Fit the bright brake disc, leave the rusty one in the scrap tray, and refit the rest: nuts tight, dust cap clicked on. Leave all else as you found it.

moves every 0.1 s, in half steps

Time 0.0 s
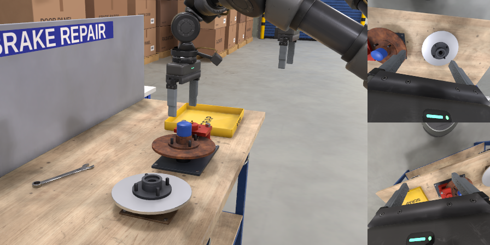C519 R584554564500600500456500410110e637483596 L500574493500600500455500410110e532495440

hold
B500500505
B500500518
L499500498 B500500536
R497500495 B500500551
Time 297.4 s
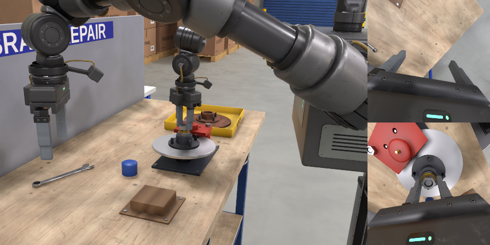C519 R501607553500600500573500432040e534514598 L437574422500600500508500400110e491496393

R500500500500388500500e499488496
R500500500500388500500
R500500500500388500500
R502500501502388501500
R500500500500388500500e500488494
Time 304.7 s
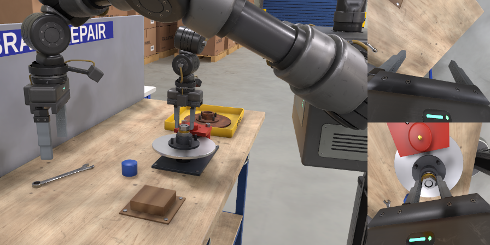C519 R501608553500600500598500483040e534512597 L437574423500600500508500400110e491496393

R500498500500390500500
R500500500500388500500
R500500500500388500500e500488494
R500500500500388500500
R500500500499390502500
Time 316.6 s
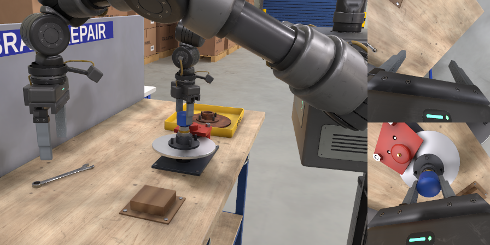C519 R501602553500600500555500416049e536511599 L437574422500600500508500400110e492496393

hold
R499516502
R500534500
R500542500
R500538500
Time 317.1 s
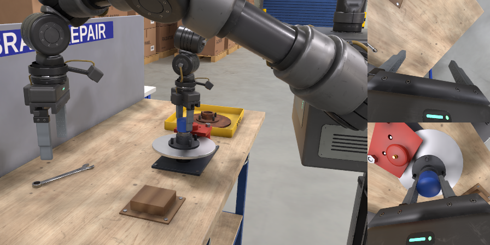C519 R501608553500600500555500416049e534515599 L437574423500600500508500400110e492496393

R500528500
R500520500
R500514500
R500518500
R502524501
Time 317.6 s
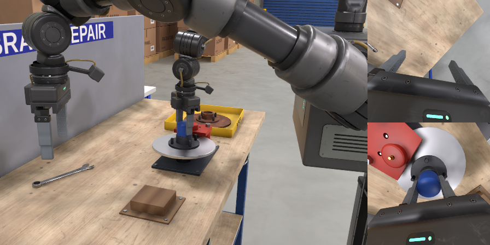C519 R501611553500600500555500416049e533518599 L437574422500600500508500400110e491496393

R502528501
hold
hold
R502520501e495504496
R502510501
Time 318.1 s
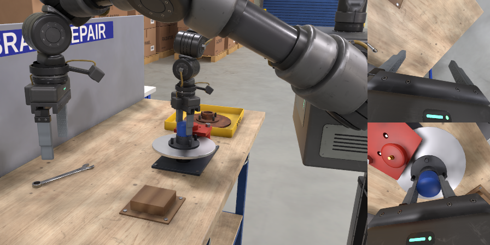C519 R501611553499600500555500417049e533517599 L437574422500600500508500400110e491496393

R502502501
R502496501
hold
hold
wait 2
R500496500501500498513
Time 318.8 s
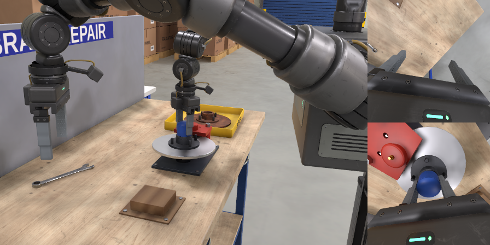C519 R501611553499600500555500417049e533517599 L437574423500600500508500400110e492496393

hold
hold
R502498501
R502496501
R500480500
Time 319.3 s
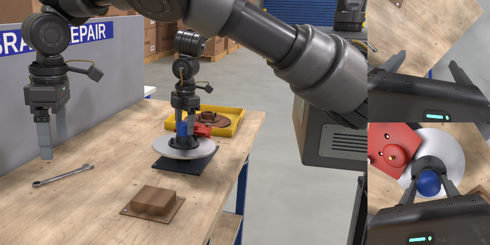C519 R501610553500600500555500417062e533516599 L437574423500600500508500400110e491496393

R500458500500500500540
R500434500500500500540
R502420499500500500533e522444496
R502414499e526428489
R501416498e529426485
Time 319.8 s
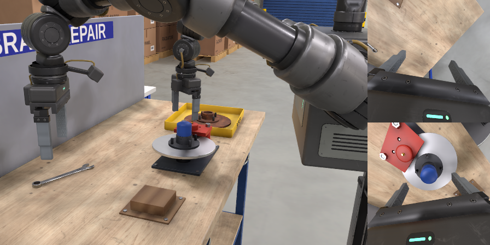C519 R501594553500600500555500417110e538504598 L437574423500600500508500400110e491496393

R500432500e522446488
R500452500e516468494
R500476500e507484498
R500492500
hold
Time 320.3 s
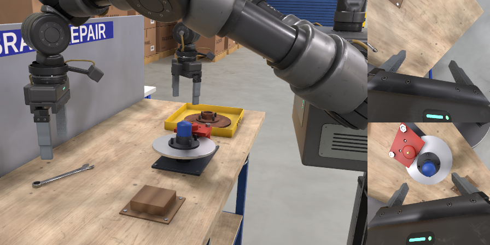C519 R501583553500600500555500416110e542496596 L437574423500600500508500400110e491496393

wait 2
R500500500
R501502502500502500460
R513508518500508500460
R529518537500516500460
R547528561500520500460
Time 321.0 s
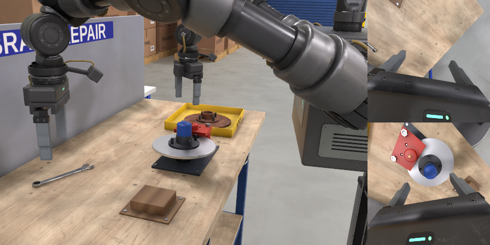C519 R504585556500600500550500414094e544498600 L437575422500600500508500400110e491496393

R558538575500520500460
R564544583500520500460
R562550580500520500468e572542562
R558556575500520500500e568542553
R550564564500520500500
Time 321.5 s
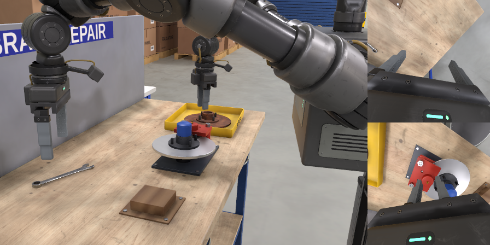C519 R519596576500600500534500406033e561508616 L437574423500600500507500400110e491496393

R533576543500514500500
R515580519500508500500
R505568506
R500546500
R500522500
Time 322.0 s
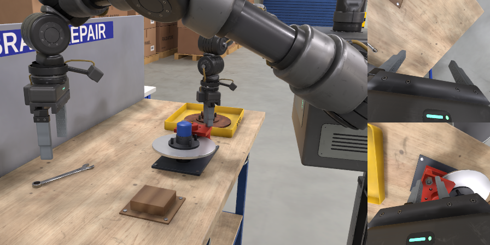C519 R523614582500600499527500404033e564520621 L437574423500600500508500400110e491496393

hold
hold
hold
hold
hold
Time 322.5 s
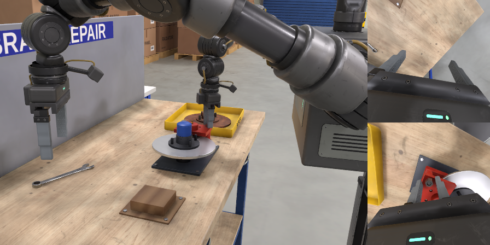C519 R523615582500600500527500404033e563521621 L437574423500600500508500400110e491496393

hold
R499500498
hold
R501500498
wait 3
R500498500501498498500
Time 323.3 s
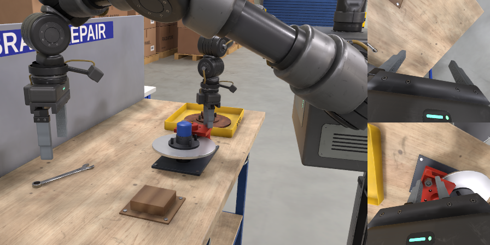C519 R523615582500600500527500404033e563521621 L437574423500600500508500400110e491496393

R500498500501494498467
hold
hold
R501500498
hold
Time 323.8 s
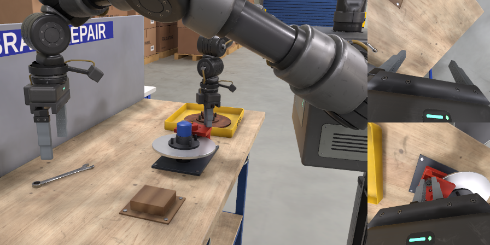C519 R523614582500600500530500405016e562520620 L437574423500600500508500400110e491496393

hold
R501500498499528502500
R501500498499550502500
R501500498500546500500e500494500
hold
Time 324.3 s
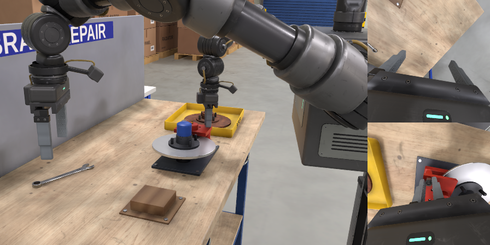C519 R523614582500600500508500400017e563520620 L437574423500600500508500400110e491496393

hold
hold
R501500498500504500510
R501500498500504500508
hold
hold
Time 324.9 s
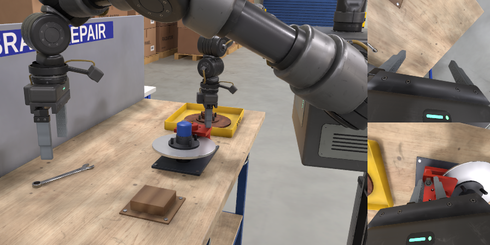C519 R523614582500600500507500400025e562520620 L437574423500600500508500400110e491496393

R500488500
R502466501
R500440500500500500540
R500420500500500500540
R500408500500500500540
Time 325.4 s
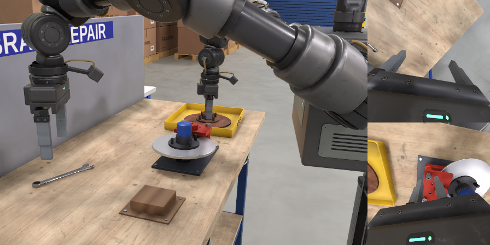C519 R523606582500600500506500400028e566514620 L437574423500600500508500400110e491496393

R501406498500500500540e524446490
R501418498501500498540e520440487
R500436500501500498540e515444484
R500460500499500498540
R500482500500500500540
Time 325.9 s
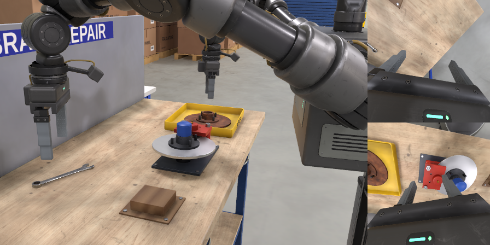C519 R523585582500600500506500400070e571502617 L437574422500600500508500400110e491496393

R500496500500500500540
hold
hold
R500500500
hold
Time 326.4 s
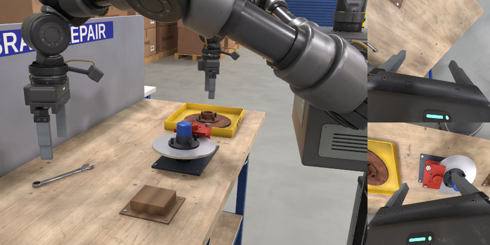C519 R523584582500600500506500400110e571502617 L437574423500600500508500400110e491496393

hold
hold
hold
hold
hold
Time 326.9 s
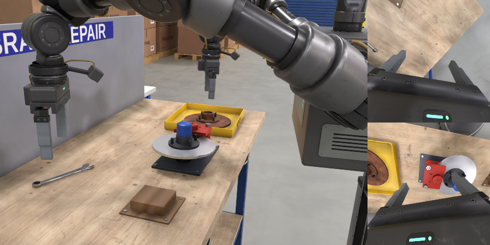C519 R523584582500600500506500400110e571502617 L437574423500600500508500400110e491496393

done
